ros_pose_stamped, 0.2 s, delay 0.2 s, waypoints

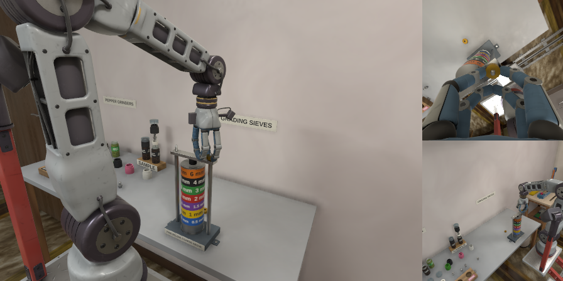R 591 -70 321, -1 0 -100, -59 -81 0, 20, tips 18 -17 146, 18 19 147, -18 5 142, -18 -5 142. Base. Camera 6 -414 599, 83 46 -32, 49 -87 3
pose: {position: {x: 0.5914, y: -0.0699, z: 0.3210}, orientation: {x: 0.951, y: -0.310, z: -0.003, w: 0.000}}
gripper: {position: 0.0203}
thumb: {thumb_x: 0.0175, thumb_y: -0.0173, thumb_z: 0.1460}
index: {index_x: 0.0184, index_y: 0.0190, index_z: 0.1469}
middle: {middle_x: -0.0184, middle_y: 0.0052, middle_z: 0.1424}
ring: {ring_x: -0.0184, ring_y: -0.0054, ring_z: 0.1425}
base: {forward: 0.0000, left: 0.0000, turn_left: 0.000}

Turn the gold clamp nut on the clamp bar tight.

pose: {position: {x: 0.5922, y: -0.0690, z: 0.3209}, orientation: {x: 0.950, y: -0.312, z: -0.003, w: 0.000}}
gripper: {position: 0.0344}
thumb: {thumb_x: 0.0184, thumb_y: -0.0263, thumb_z: 0.1467}
index: {index_x: 0.0184, index_y: 0.0265, index_z: 0.1470}
middle: {middle_x: -0.0184, middle_y: 0.0191, middle_z: 0.1447}
ring: {ring_x: -0.0184, ring_y: -0.0192, ring_z: 0.1448}
base: {forward: 0.0000, left: 0.0005, turn_left: 0.000}
